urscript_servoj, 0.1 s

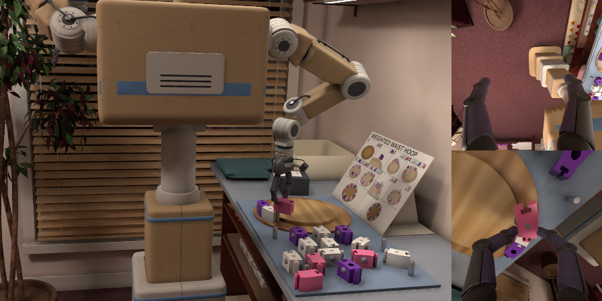R joints 22 70 -79 125 -48 -46 -4, 128 -356 863, 1 0 -100, -62 78 0, 28, tips 0 -22 145, 0 23 146. L joints 147 40 -112 121 -84 44 -105, 297 280 1288, 0 0 -100, 0 -100 0, 126, tips 0 75 146, 0 -74 147. Torso joints 664. Base. Camera -1326 162 1390, 95 -21 -23, -21 -98 4
servoj([0.3803, 1.2137, -1.3873, 2.1774, -0.8333, -0.8047, -0.0757]) # right
rq_move(198) # right
set_thumb([0.000, -0.022, 0.145]) # right
set_index([0.000, 0.023, 0.146]) # right
servoj([2.5596, 0.7026, -1.9587, 2.1117, -1.4596, 0.7703, -1.8369]) # left
rq_move(0) # left
set_thumb([0.000, 0.075, 0.146]) # left
set_index([0.000, -0.074, 0.147]) # left
set_torso([0.664])
set_base([0.000, 0.000, 0.0000])

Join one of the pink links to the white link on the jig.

servoj([0.3863, 1.2048, -1.3852, 2.1570, -0.8497, -0.7777, -0.0721]) # right
rq_move(229) # right
set_thumb([0.000, 0.010, 0.129]) # right
set_index([0.000, -0.023, 0.119]) # right
set_base([0.000, 0.000, -0.0002])
